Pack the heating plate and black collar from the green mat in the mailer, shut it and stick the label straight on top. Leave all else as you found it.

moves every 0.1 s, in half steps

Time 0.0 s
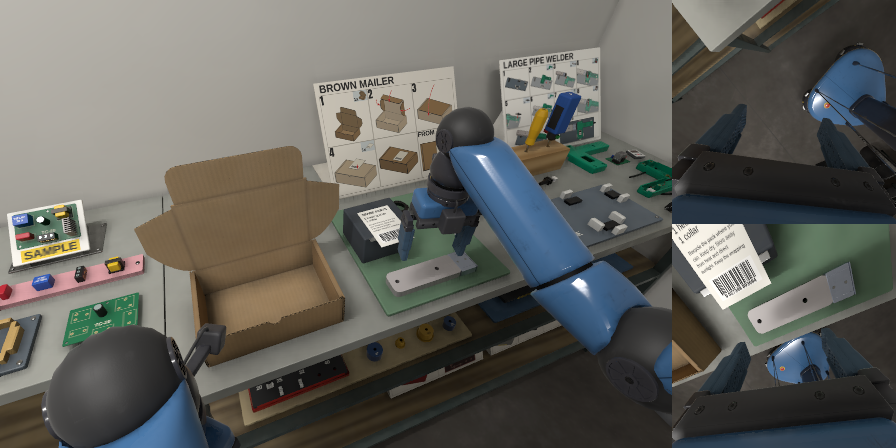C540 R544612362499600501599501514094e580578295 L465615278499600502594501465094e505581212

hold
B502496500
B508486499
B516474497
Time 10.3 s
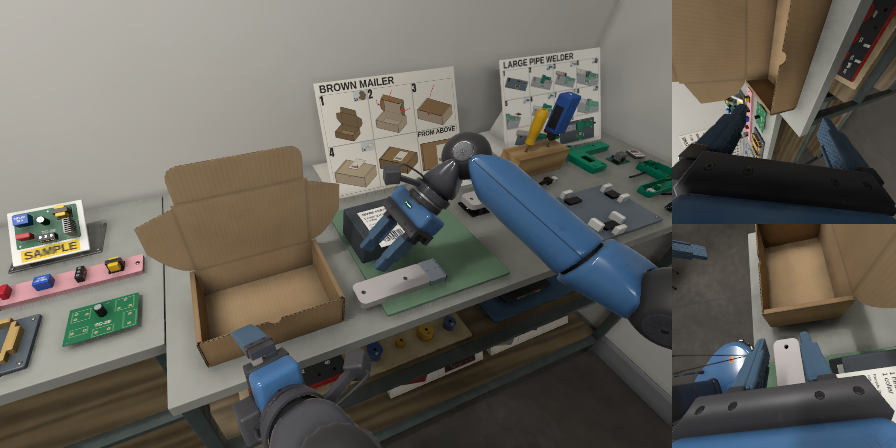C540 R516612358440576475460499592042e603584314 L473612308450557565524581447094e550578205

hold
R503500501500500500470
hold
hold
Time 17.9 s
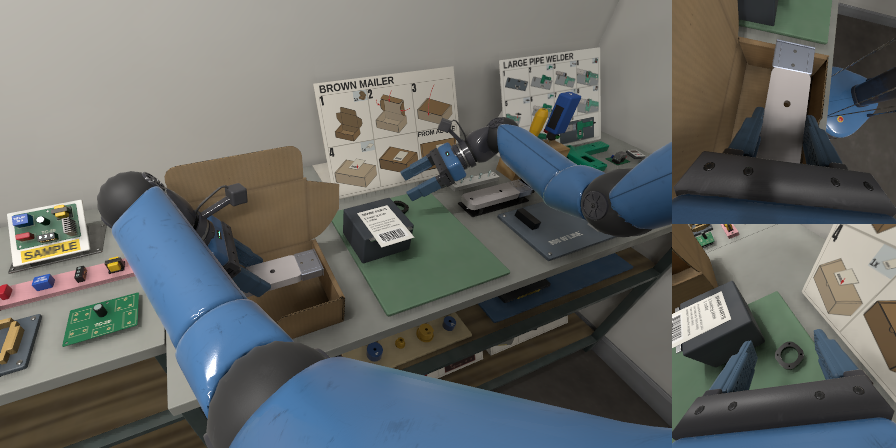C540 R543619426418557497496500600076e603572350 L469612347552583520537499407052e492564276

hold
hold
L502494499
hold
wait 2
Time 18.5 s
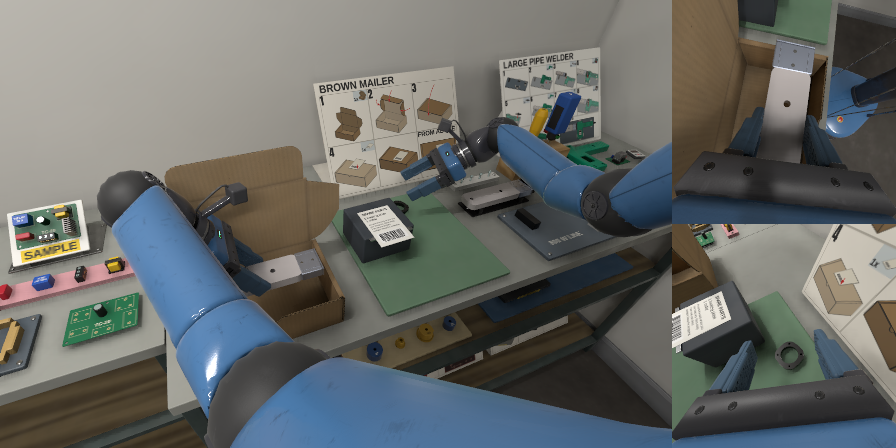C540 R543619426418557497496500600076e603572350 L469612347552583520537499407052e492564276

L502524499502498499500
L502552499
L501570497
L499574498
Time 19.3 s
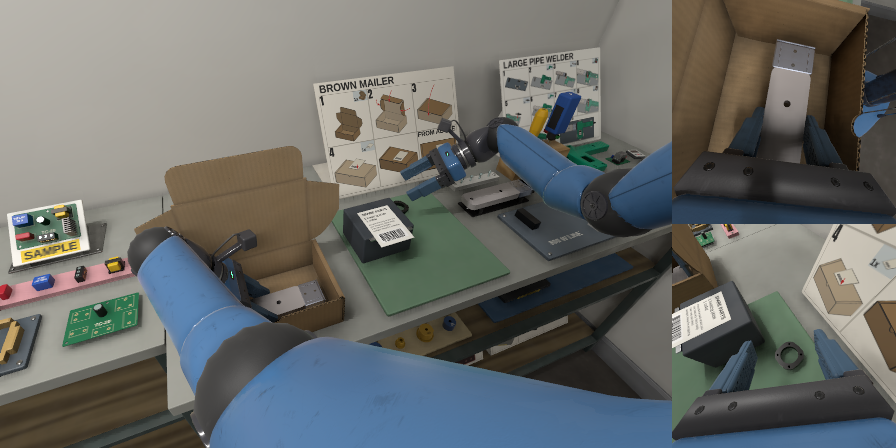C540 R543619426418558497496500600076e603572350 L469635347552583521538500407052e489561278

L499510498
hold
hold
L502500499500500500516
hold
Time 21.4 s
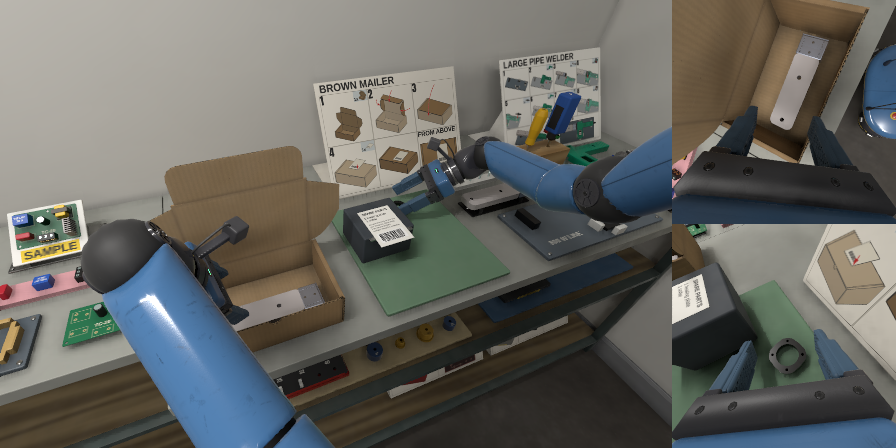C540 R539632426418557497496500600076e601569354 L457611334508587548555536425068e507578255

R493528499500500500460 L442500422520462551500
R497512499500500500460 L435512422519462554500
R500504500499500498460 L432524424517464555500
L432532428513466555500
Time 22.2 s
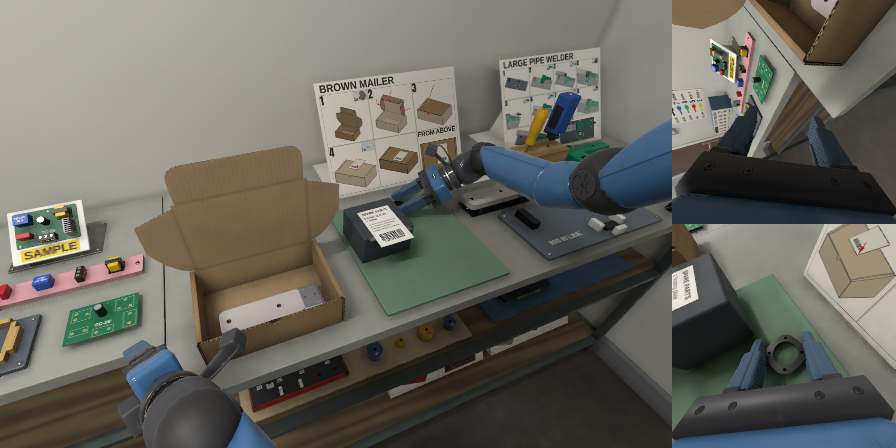C540 R538634426418557497496500600048e600567356 L434619308436558551538581456068e534584229

R500500500500500500490 L496506493500498504500
hold
L500500500
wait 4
L498500501
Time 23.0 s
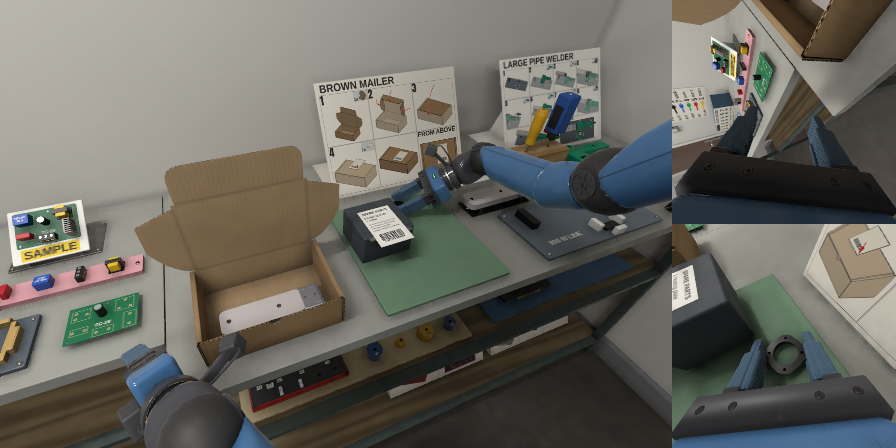C540 R538634426418557497496500600048e600568356 L434620308436557551538582456068e535584229

hold
hold
hold
R504478500
R511454499
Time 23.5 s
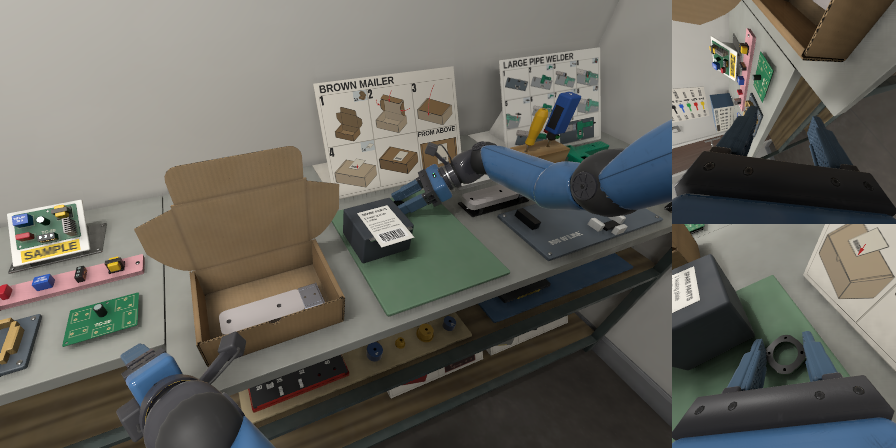C540 R539632426418557497496500600048e601568355 L433620308436557551538581456068e534584229

R507432487500496500500
R495418475498494501500
R476418458499492503500
R460428442501488502500 L500500500
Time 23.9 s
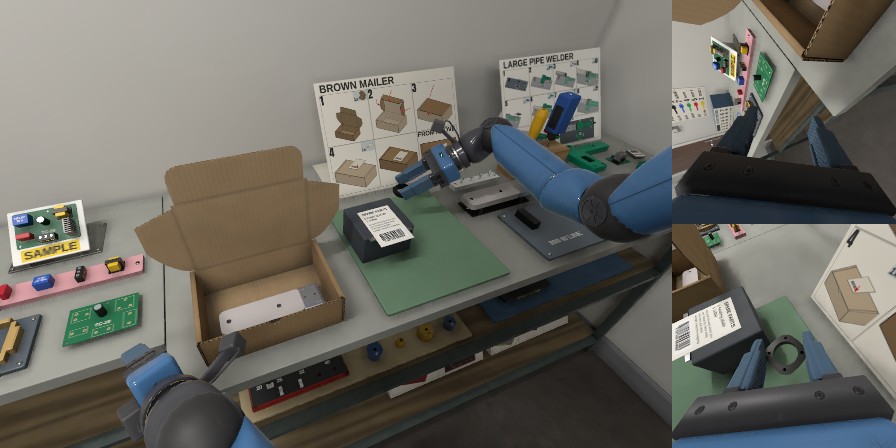C540 R538616421418557494493500600048e601574347 L433620308435557551538582456068e534584229

R446450420500486500500
R435470406498488501500
R430486397498488501500
R428494394498488501500
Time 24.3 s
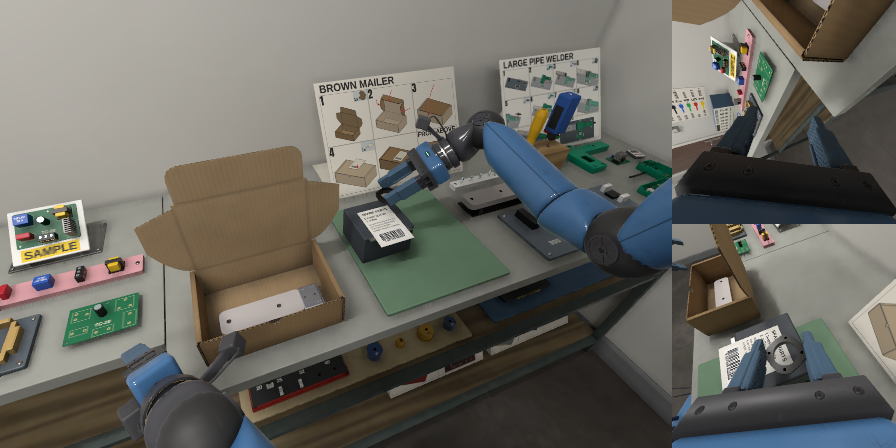C540 R524608401420558486483500599048e599579334 L433620308435557551538581456068e534584229

R428498394499488503500
R426500397499488503500
R422502399500488500500
R418500404500490500500
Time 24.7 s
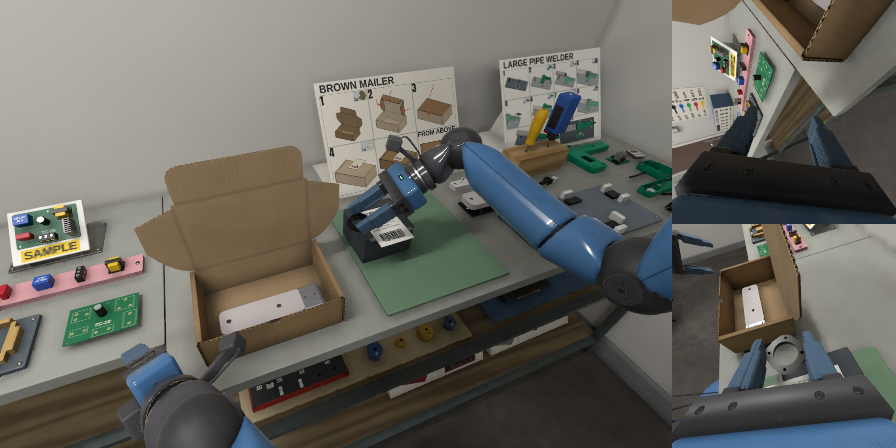C540 R508608378421558479475500597048e598582323 L433620308435557551538582456068e534584229

R411498412498490501500
R403496422499490503500
R398496429501492502500
R394496434500492500500
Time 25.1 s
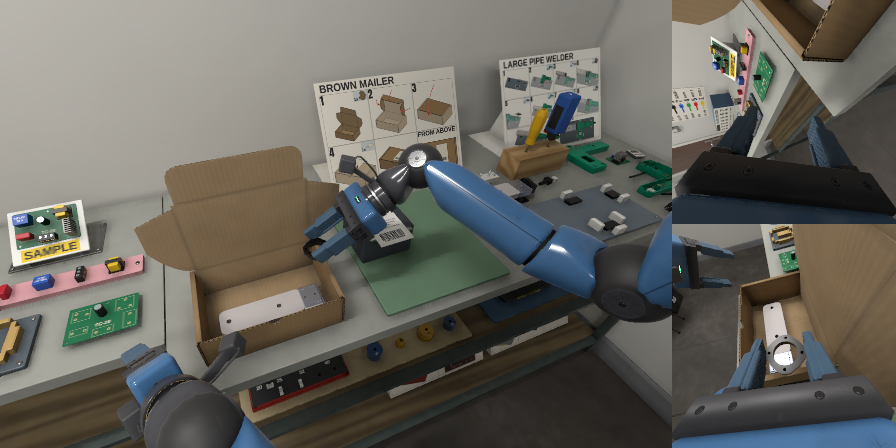C540 R487608359422557474468500595048e592581321 L433620308435557551538581456068e534584229

R391494438500492500500
R393496441500494500500
R402502449501496502500
R419510458501496502500
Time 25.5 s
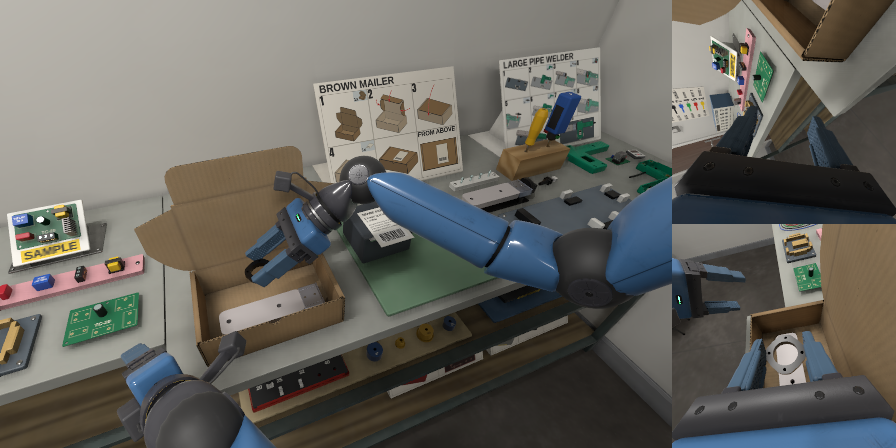C540 R464608346424557470463500593048e578576323 L433620308435557551538581456068e534584229

R451518475
R479522491
R495516498500500500500
hold
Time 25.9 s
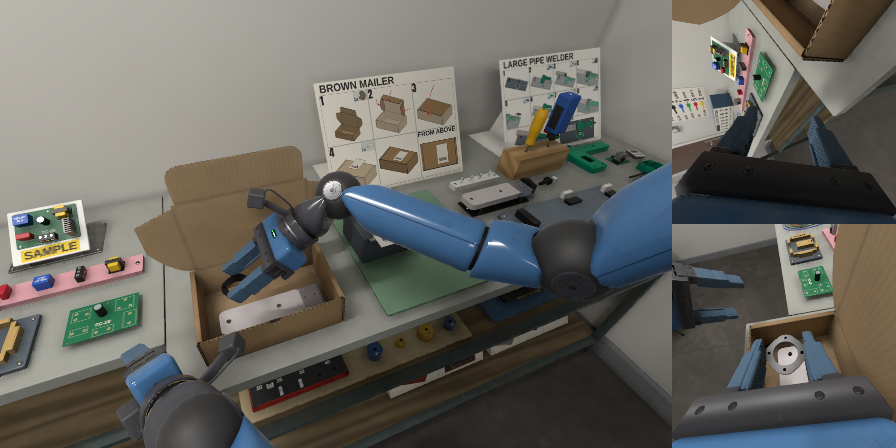C540 R457612342424557469462500593048e573574324 L433620308436557551538581456068e534584229

R501500502
hold
R500504500
R500520500
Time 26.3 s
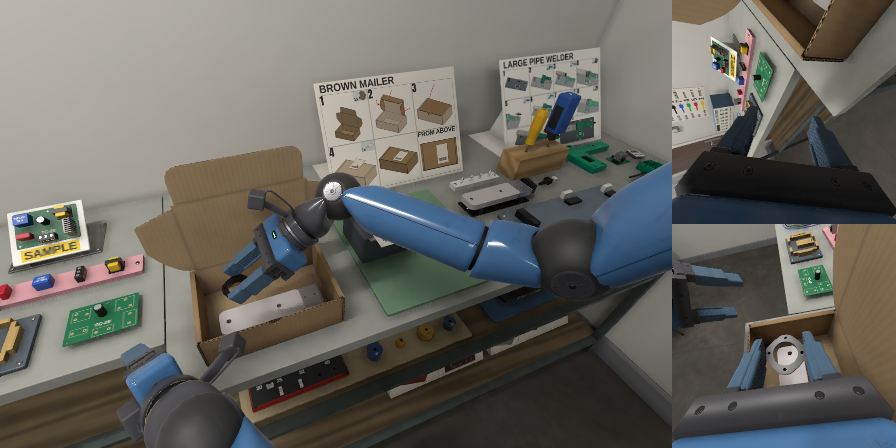C540 R457613342424557469462500592048e573574324 L433620308436557551538581456068e534584229

R500538500
R500554500
R500562500
R500554500
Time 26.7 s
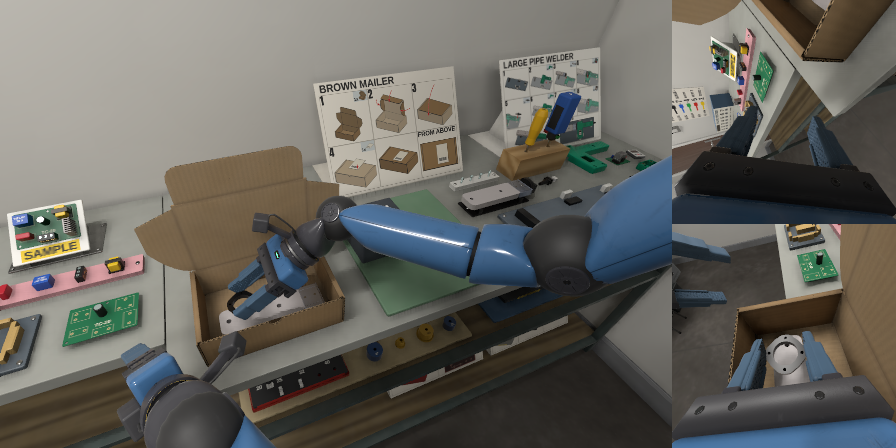C540 R457625342424557468462500592048e571573325 L433620308436557551538581456068e534584229

R500542500
R502534499
R502524499
R500510500
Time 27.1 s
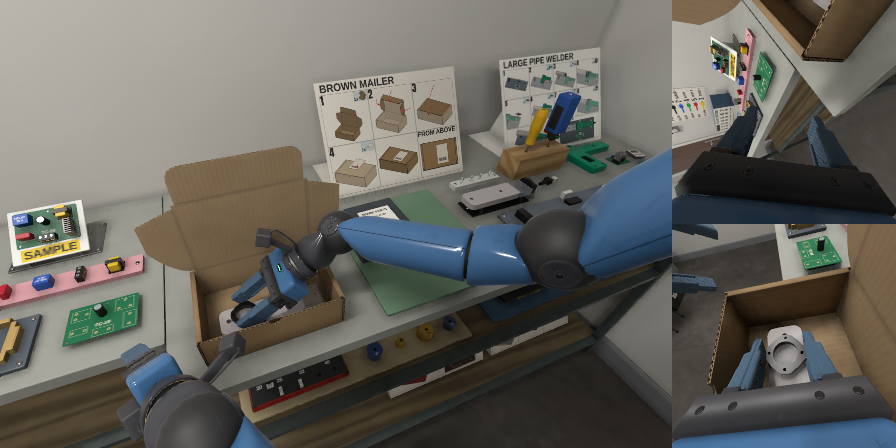C540 R457632342424557469462500592048e569572326 L433620308436557551538581456068e534584229

R500502500
hold
hold
R500500500502500499516
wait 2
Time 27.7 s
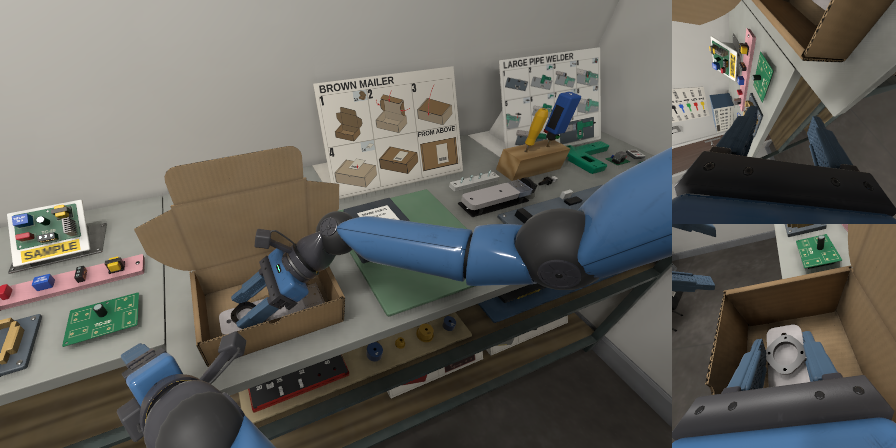C540 R457632342424558469462500592048e569572326 L433620308436557551538581456068e534584229

hold
hold
hold
R502486499 L502496503
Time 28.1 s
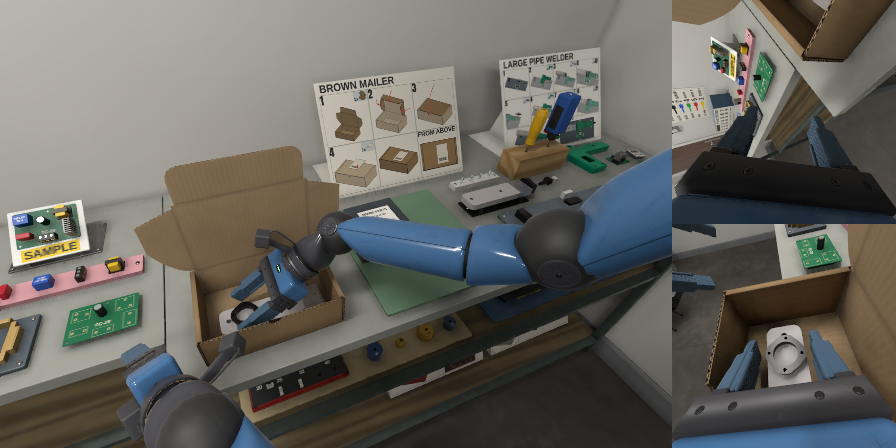C540 R457632342424558469462500592064e569572326 L433620308436557551538581456068e534584229

R502460499 L506488510503502501500
R500440500 L508476518503504501500
R501432502 L512470525503506501500
R507440505510494501500 L514464533503508501460
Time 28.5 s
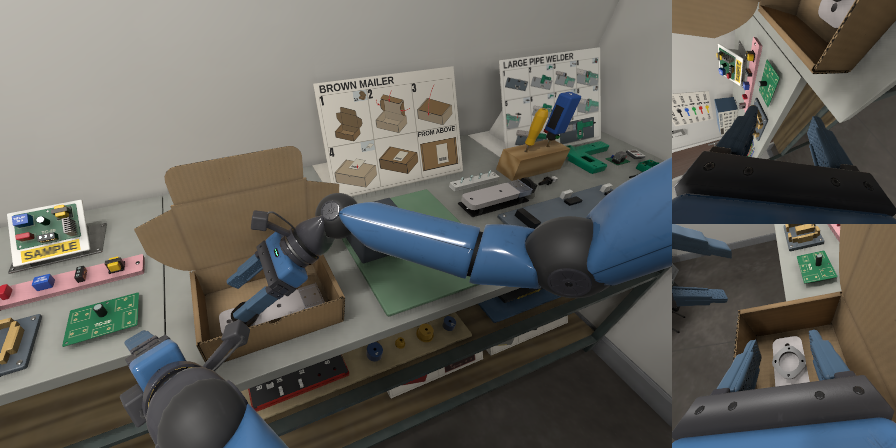C540 R457620342424558469462499593064e572574324 L435615312437556553536582456068e534584229

R519456512524486505500 L514456538505508502460
R530472520538478506500 L516452541505510502460
R541478527551470505500 L517450543505510502500
R547480531558464504500 L520450544505510502460
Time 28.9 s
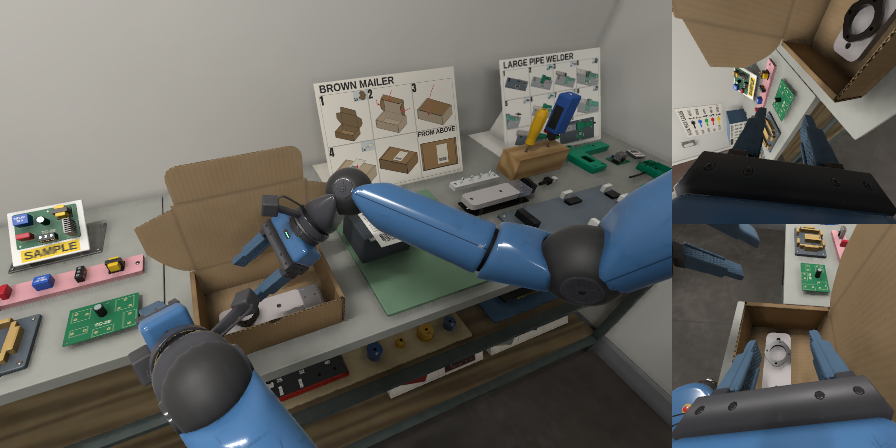C540 R464613347427563474448473581064e577576323 L438605321440553560532584457039e531584231

R551484533558462504500 L519450542505510502461
R552488535559462503500 L519448542507510501500
R552490535558462501500 L519450542507510501500
R553490537557460500500 L519450542505510502500
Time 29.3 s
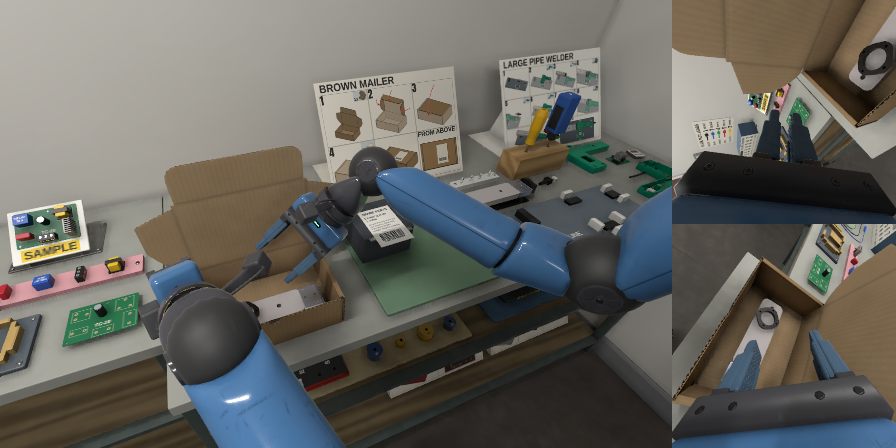C540 R475610354431570484431442543064e583578322 L443594330444550566528587459008e528584234

R553488537559460499500 L517450543505510502500
R556488537558460497500 L520450544505510502500
R556488537557458495500 L519450542505508502500
R554488538556458494495 L519450542507508501500
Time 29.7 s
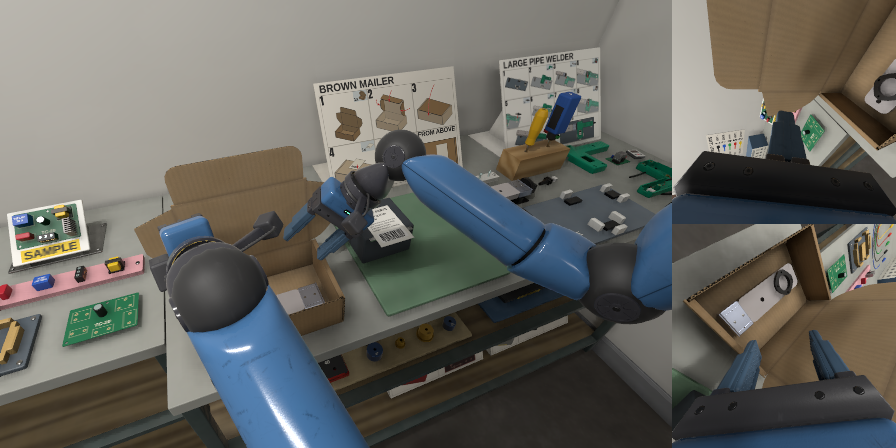C540 R487607363435576496425435491064e589580320 L447583340448546572524589461000e524584240

R552488539556458494500 L519450542508510502500
R551488542555458492500 L519450542506510503500
R549486541557458491500 L519450542505510502500
R545486543557458491500 L520452544507510501500
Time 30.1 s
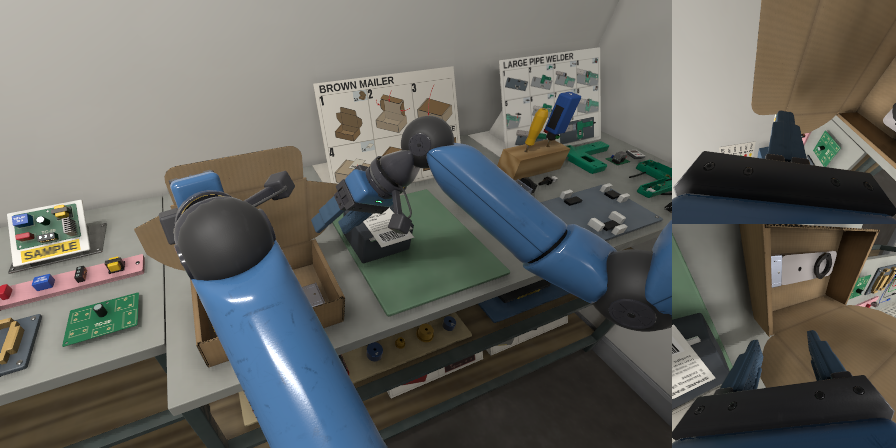C540 R499604372438578509433453443059e594582318 L451572350453542578520591463000e520583246

R539486545556458489500 L518452545507510501500
R535486545555458487500 L519454546505510502500
R528484546555458487500 L520458548505508502500
R524484546555458487500 L519464549507508501500
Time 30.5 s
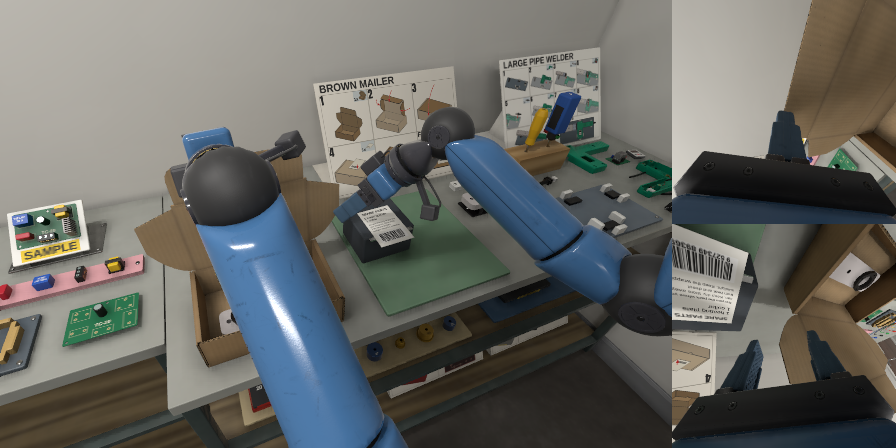C540 R507601382440577522455490411059e597582318 L455562360458538583517593467000e517581254

R520482548556460485500 L516472548505508502500
R513480548557462484500 L514482545504508502500
R505480550557462484500 L511492540504508502500
R495482549553466484500 L507504533
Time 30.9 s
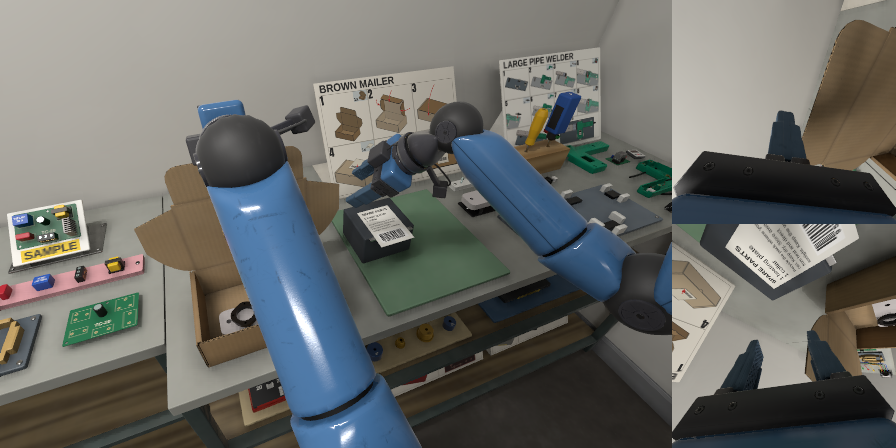C540 R509597393439571536485534407059e597582318 L458558370463534586514594469000e514579260

R487484542546474488500 L506512522500504500500
R478486526535482492500 L503514514
R474492508519490494500 L500516504
R478496498508496498500 L500512500
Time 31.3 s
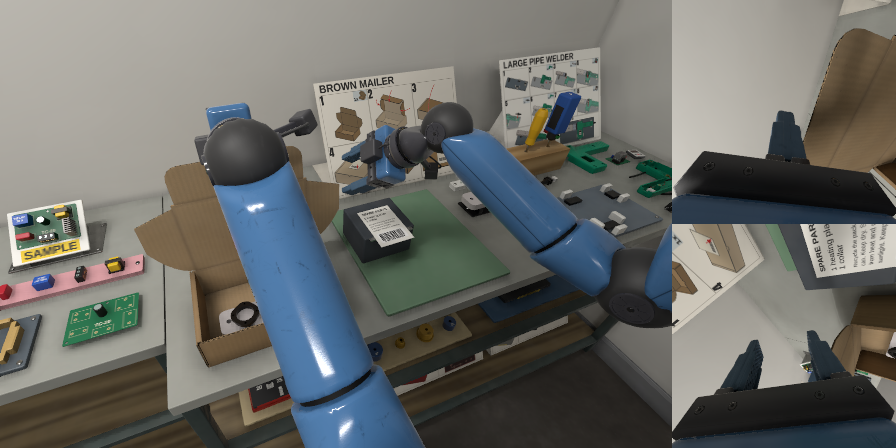C540 R505594400438565544502558418059e595582320 L459561374464534587513594469000e514578261

R489498497503498501500 L501506497
hold
R502498499500500500500
hold
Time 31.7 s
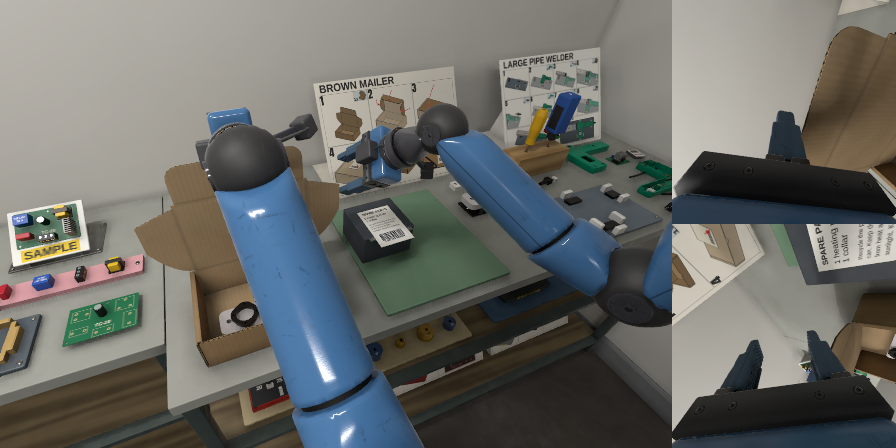C540 R504594399438564545503559419059e594582320 L459562374464534587513594469000e514578261

R500500500 L502506496
L504516491
L508520482
L511518475
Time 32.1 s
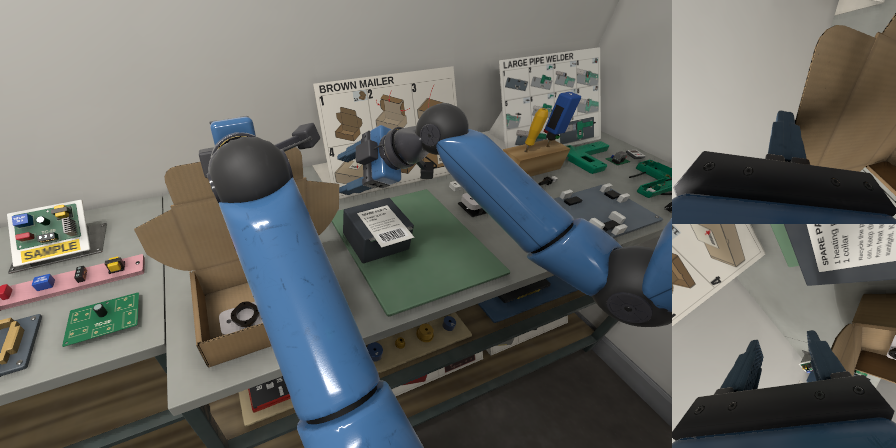C540 R504594399438564545503559419059e594582320 L460565372464534587513594469000e516580258

L514518467
L516526459
L518538458497500499500
L515552462
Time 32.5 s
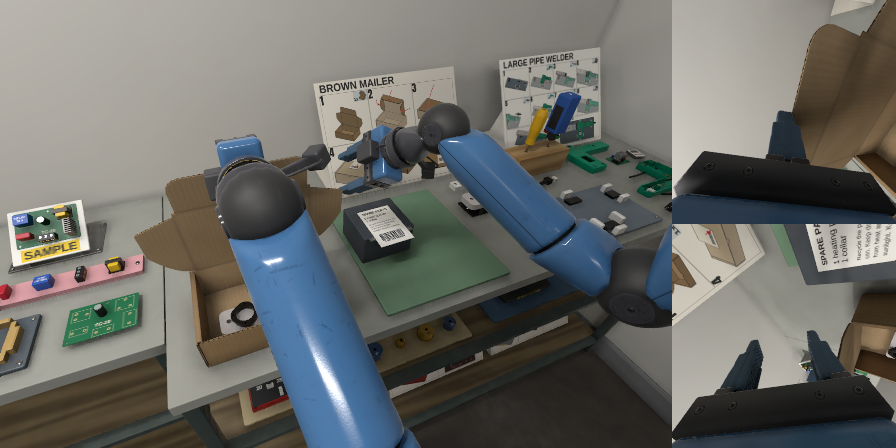C540 R504593399438564545503559419059e594582320 L463566363464531588512595471000e520582249

L511568471
L506580483
L501572497
L498564505
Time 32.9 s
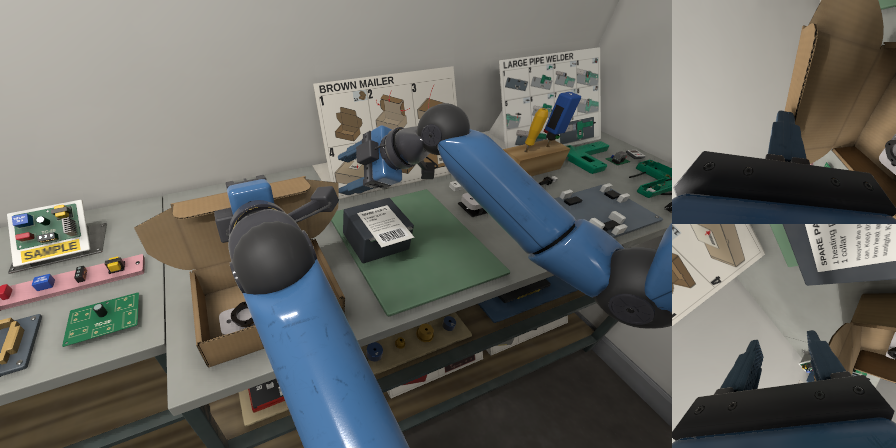C540 R504594399438564545503559419059e594582320 L465579358464533587512594469000e525584241

L495556512
L494546517
L493532516
L496518509
